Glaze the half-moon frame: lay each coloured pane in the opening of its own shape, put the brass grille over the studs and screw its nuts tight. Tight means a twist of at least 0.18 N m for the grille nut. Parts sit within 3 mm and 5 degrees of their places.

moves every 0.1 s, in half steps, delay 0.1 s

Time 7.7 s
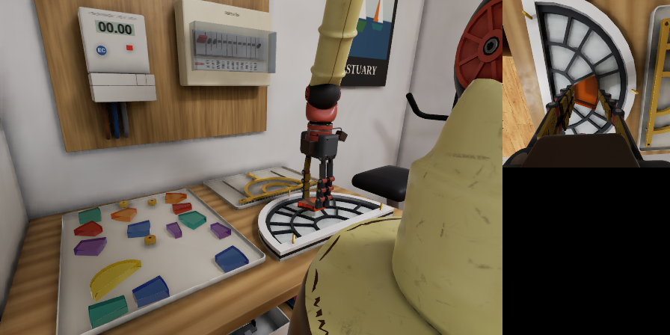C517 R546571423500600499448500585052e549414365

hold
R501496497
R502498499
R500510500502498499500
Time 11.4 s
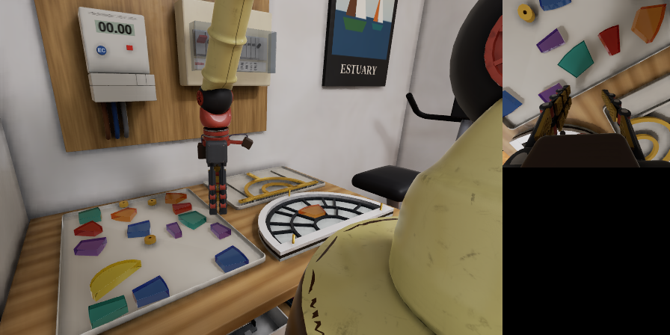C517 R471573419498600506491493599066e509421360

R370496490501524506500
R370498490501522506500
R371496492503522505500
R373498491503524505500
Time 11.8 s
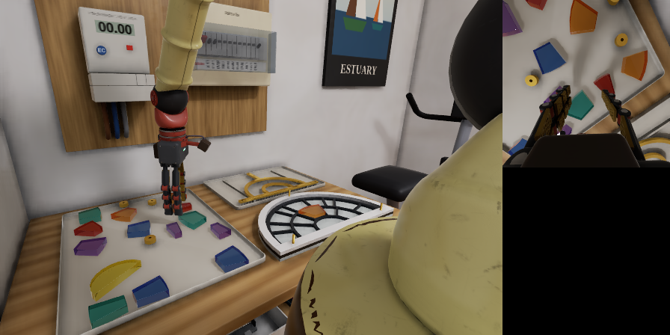C517 R444573417497600508508492599066e495427357

R375496492502522508500
R383496493501520506500
R406496494503516505500
R435498494502512504500
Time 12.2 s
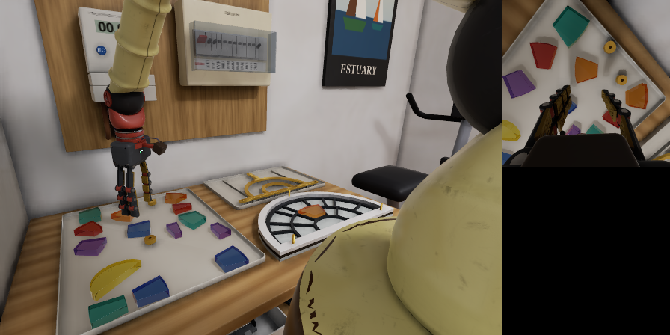C517 R418573415496599510523491597066e484435355

R470496498
hold
R504498500499500503500
R504498500
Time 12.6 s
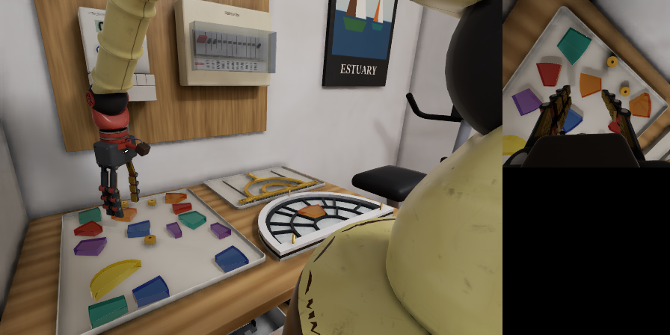C517 R416573415495599510525491596066e482436355

hold
hold
hold
hold
R504498500
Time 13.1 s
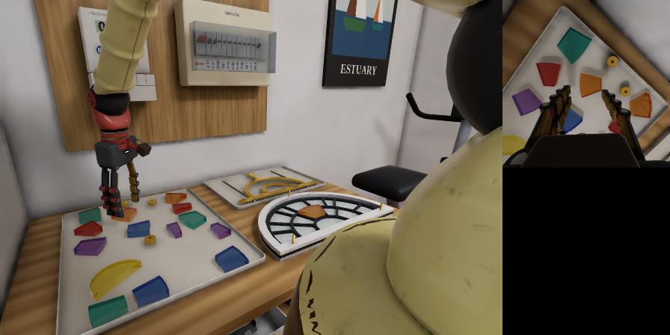C517 R416573415494599510525491596066e482436355

hold
hold
hold
R498504508
R491512516
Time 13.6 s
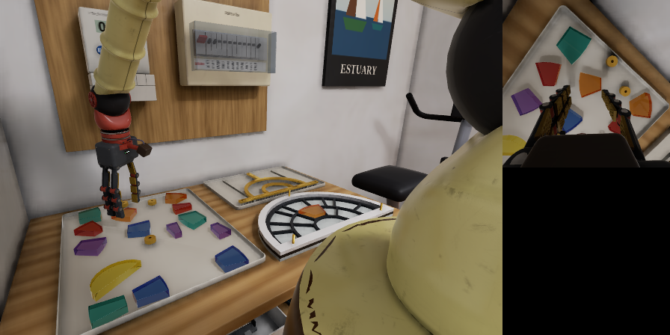C517 R416574416494599510525491596066e482437355

R488516520
R489514517501502502500
R494508510
R501506502501500502485
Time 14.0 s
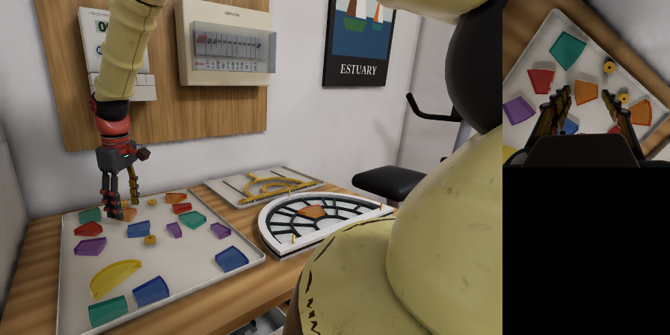C517 R413577419494599510526492596066e480442358

R502504499
R504504498500500500481
R502502499
hold
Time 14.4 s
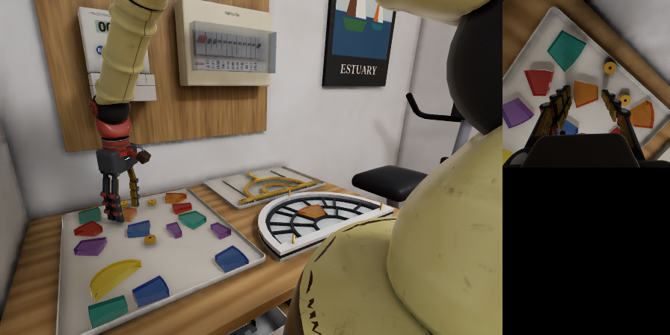C517 R413579419494599510526492596057e480443358

hold
hold
hold
R504492498
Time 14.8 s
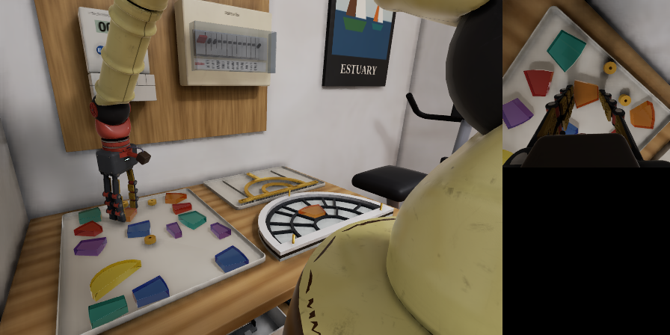C517 R413579419494599510526492596052e480443358

R508478489
R515464478
R529454466500502500500
R548454458500504500500
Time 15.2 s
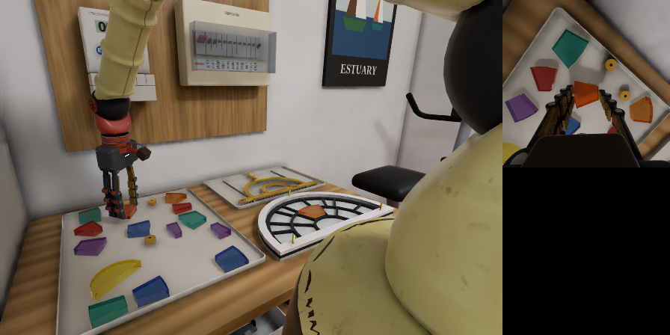C517 R416574415494599511526491596052e482436355

R576464464499514498500
R600478476497524499500
R623490484497530499500
R631492486497534499500
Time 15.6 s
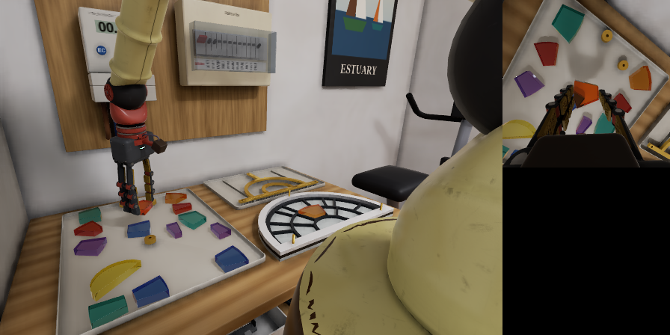C517 R435569410495599511540492591052e493424351

R636492486498534496500
R635492485498536496500
R635492485498536496500
R635492485499536498500
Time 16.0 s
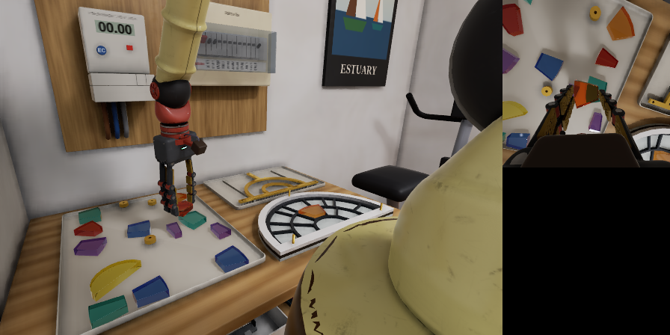C517 R467568407499599511564493576052e506415349

R636492484499534498500
R635492485499534498500
R636492486501536497500
R635492485500536496500
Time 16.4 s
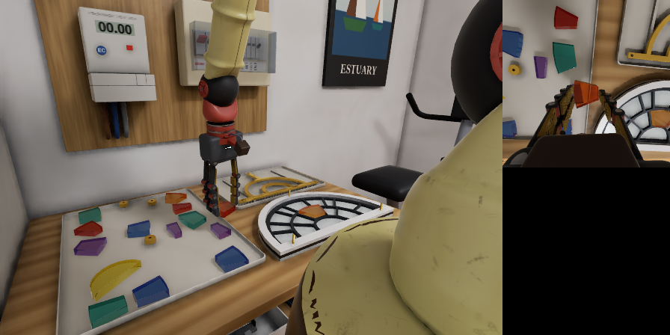C517 R491567404501599511579493560052e520409348

R635492485501536497500
R633492486501536497500
R630494485501534497500
R624500486501532497500e552492504
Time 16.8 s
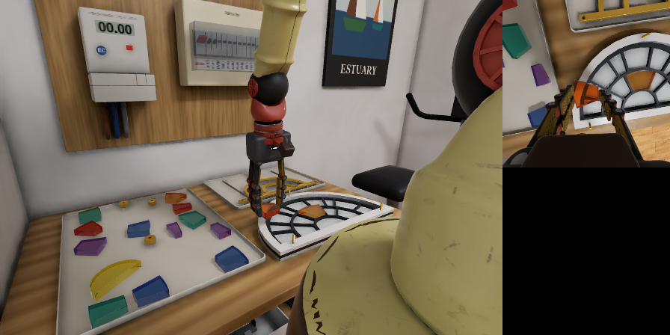C517 R522566401504599510593493536052e534405346

R604514487501528497500e542504514
R581528491501522497500e527516522
R547538495500512496500e511530528
R520538499
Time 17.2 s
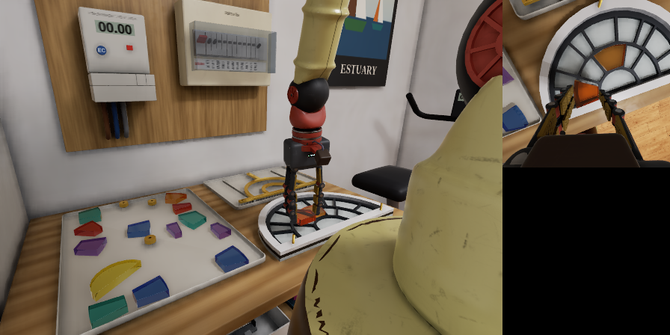C517 R536573400506599510597492523052e541407350

R502524499
R499506498502500499500
hold
hold
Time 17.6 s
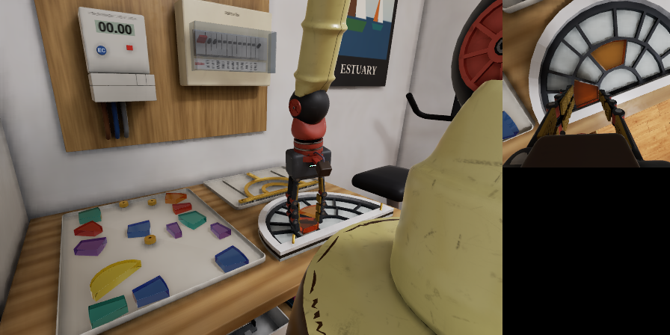C517 R536575400507599510597491523052e540410351

hold
hold
hold
R497496499
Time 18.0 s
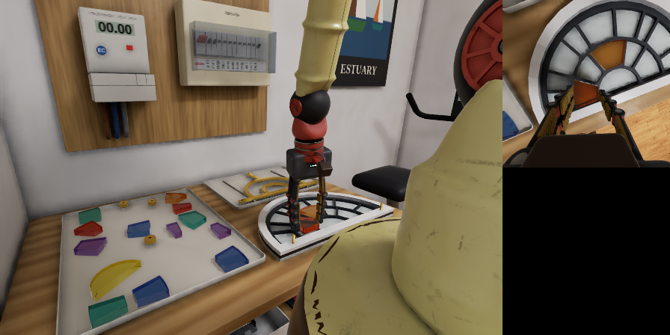C517 R536575400507599510597491523052e540410352

hold
hold
hold
R502498495501502502500
R501500493
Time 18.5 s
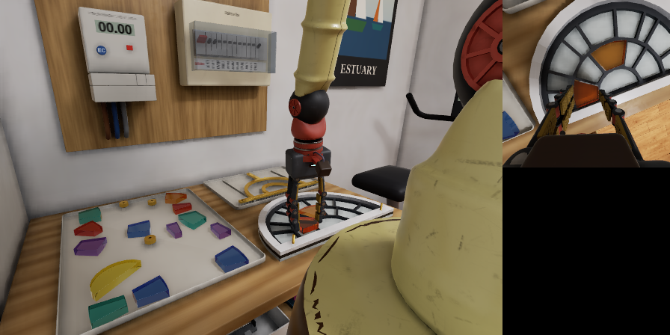C517 R536575400507599510597491523052e540410352

R501502493
R500502496
R501504497
R501506497
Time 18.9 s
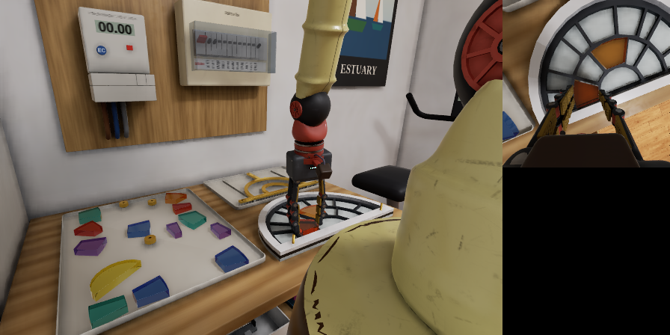C517 R536577399506599510597491522052e540411352

hold
hold
hold
hold
hold
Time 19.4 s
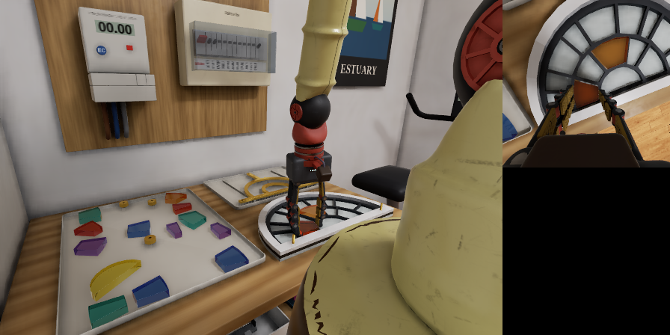C517 R536577399506599510597491522052e540412352

hold
hold
hold
R501496497500500500515
R501496497500500500506
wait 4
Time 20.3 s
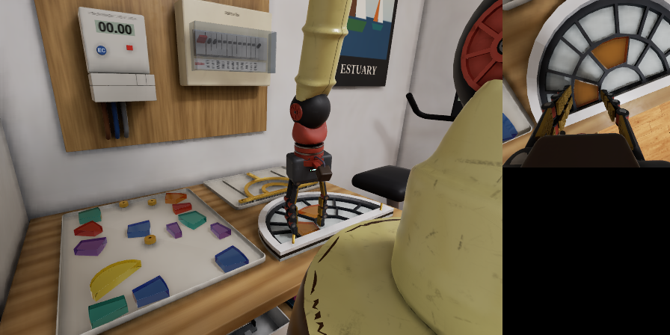C517 R536577399506599510597491522063e540411353

hold
hold
R497482499500502500500
R490458503501506502500
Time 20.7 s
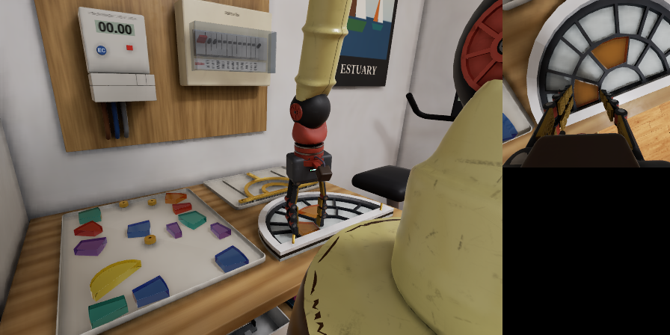C517 R536576399506599510597491522059e540411352

R464448517503522505507
R427462537500544509500
R396482556499560512500
R383496565499568514500
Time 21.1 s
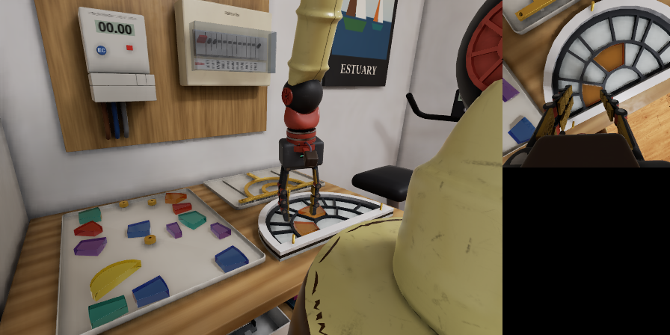C517 R523569406504599510600496495059e535409351

R381502566500570516500
R382502563500572516500
R381502562500572516500
R379502562500572516500
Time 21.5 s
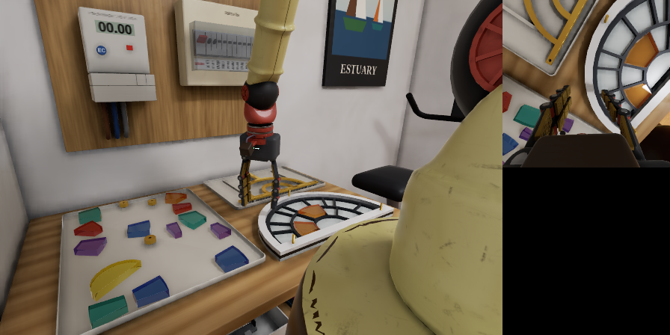C517 R498570420499600508584505446065e524416358

R380504564498572517500
R381502566495572516500
R381502566495572516500
R381502566495572516500
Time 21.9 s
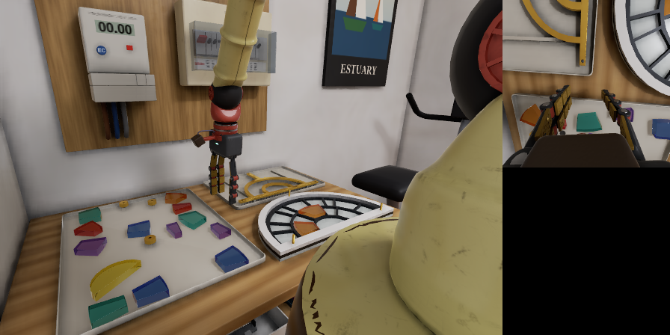C517 R472571434493600506546509412065e513425366

R384504562494570514500
R387502560494568514500
R403502552493558513500
R426502540497544511500
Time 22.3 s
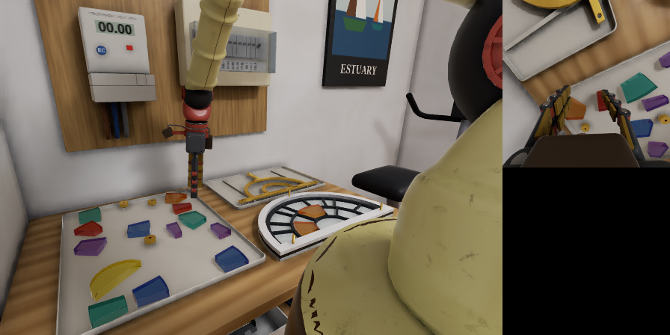C517 R452572445489599506504506400065e503438372

R456502524499528507500
R483498507500512504500
R499496498
hold
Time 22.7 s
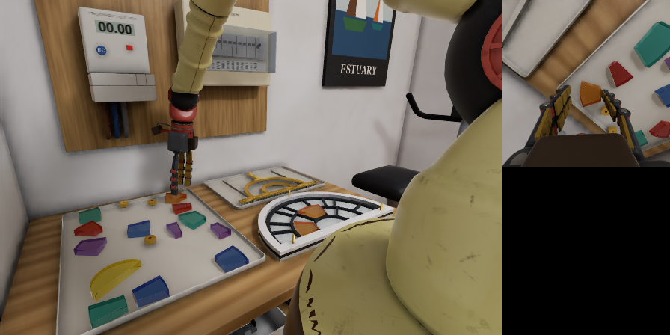C517 R443573450486599505487504401065e500441374

R502498499
hold
hold
hold
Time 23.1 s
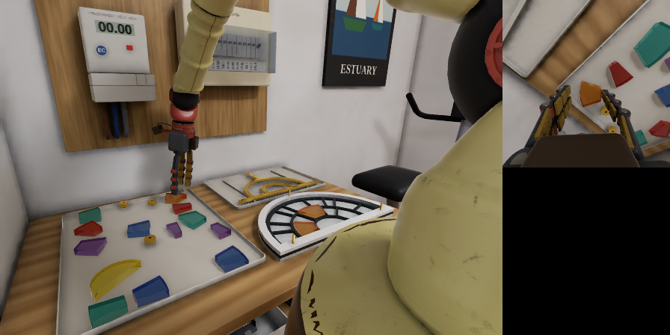C517 R443573450486599506488504401066e500442374

R501496497
hold
hold
R490506494
R481514490
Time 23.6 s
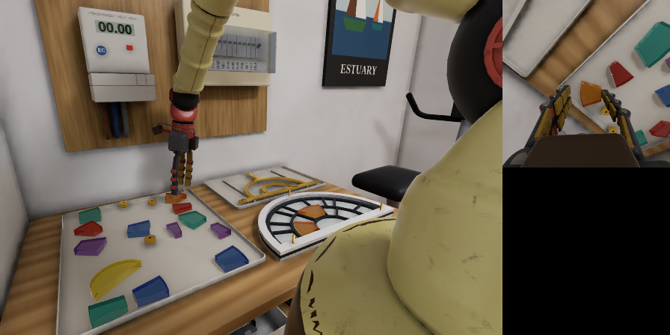C517 R443573450486599506487504401065e500442374

R477518487
R481514490
R489508492501502502500
R497506495501502502486
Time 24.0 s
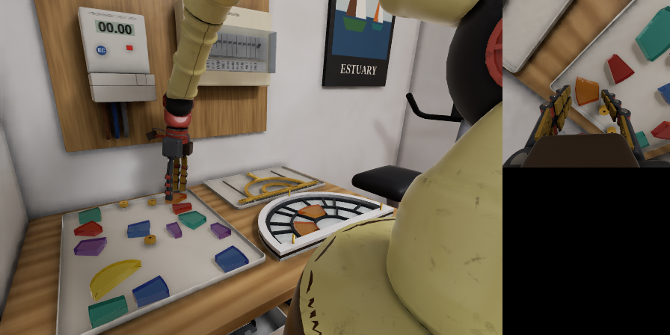C517 R439577448486599506487504401065e497445374

R503504496
R501504497500500500482
R501502497
R501500497
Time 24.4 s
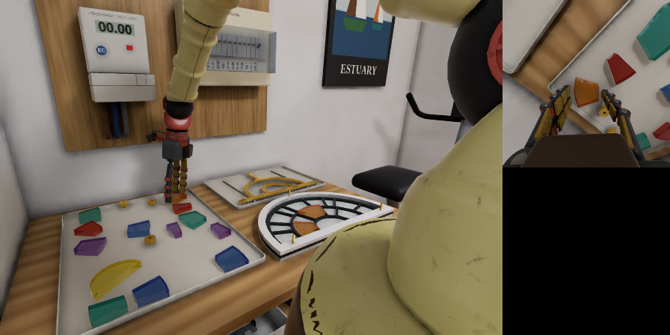C517 R439579448486599506487504401066e497446374

hold
hold
hold
hold
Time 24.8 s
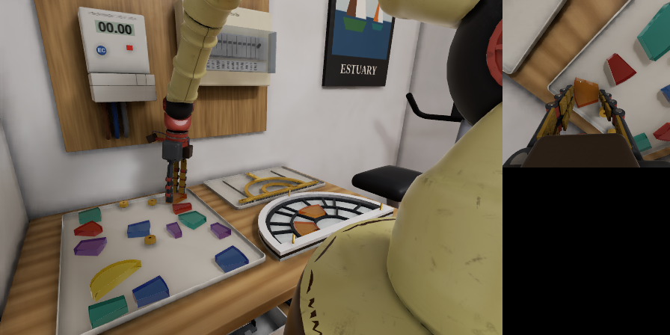C517 R439579448485599506487504401052e497446374

hold
R502494499
R512480501
R523464506
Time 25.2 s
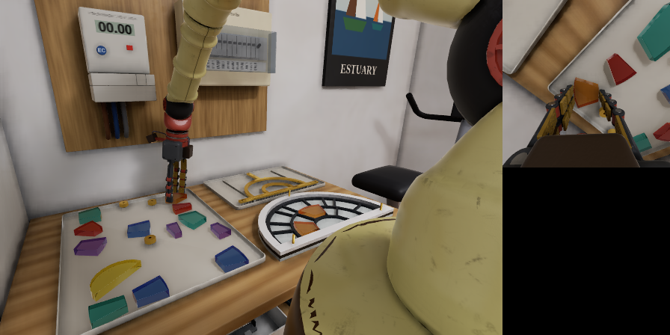C517 R440578448486599506487504401052e498445374

R540452511
R558452510
R579462499500506500500
R597474482499510498500
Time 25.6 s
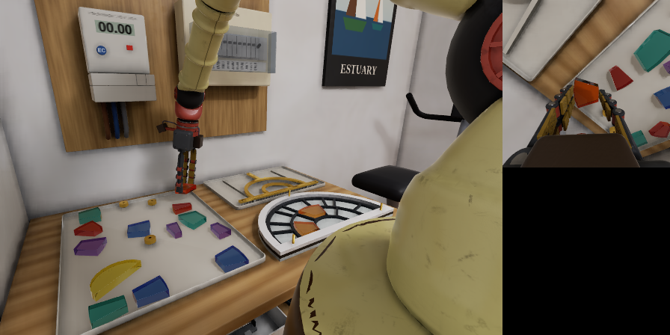C517 R454569450485599507484504401052e505437373

R613484469499514498500
R619486464499516498500
R624488461499516498500
R624488461499516498500
